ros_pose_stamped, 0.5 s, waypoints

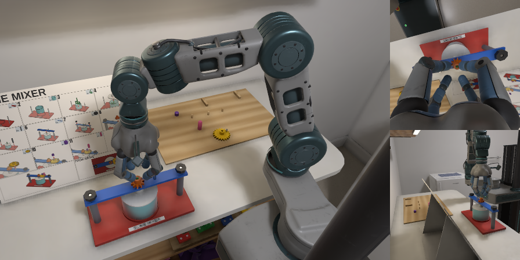R 344 326 169, 0 1 -100, 84 54 0, 31, tips 0 -25 157, 25 0 157, 0 25 157, -25 0 157. Base. Camera -136 425 736, 66 -34 -66, -41 -91 6
pose: {position: {x: 0.3436, y: 0.3264, z: 0.1692}, orientation: {x: -0.482, y: -0.876, z: -0.003, w: 0.003}}
gripper: {position: 0.0310}
thumb: {thumb_x: 0.0000, thumb_y: -0.0251, thumb_z: 0.1568}
index: {index_x: 0.0248, index_y: 0.0000, index_z: 0.1570}
middle: {middle_x: 0.0000, middle_y: 0.0248, middle_z: 0.1572}
ring: {ring_x: -0.0249, ring_y: 0.0000, ring_z: 0.1571}
base: {forward: 0.0000, left: 0.0000, turn_left: 0.000}

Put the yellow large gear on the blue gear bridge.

pose: {position: {x: 0.3941, y: 0.2298, z: 0.1794}, orientation: {x: -0.439, y: -0.898, z: -0.002, w: 0.002}}
gripper: {position: 0.0317}
thumb: {thumb_x: 0.0000, thumb_y: -0.0245, thumb_z: 0.1569}
index: {index_x: 0.0254, index_y: 0.0000, index_z: 0.1571}
middle: {middle_x: 0.0000, middle_y: 0.0255, middle_z: 0.1573}
ring: {ring_x: -0.0250, ring_y: 0.0000, ring_z: 0.1569}
base: {forward: 0.0008, left: 0.0001, turn_left: 0.000}
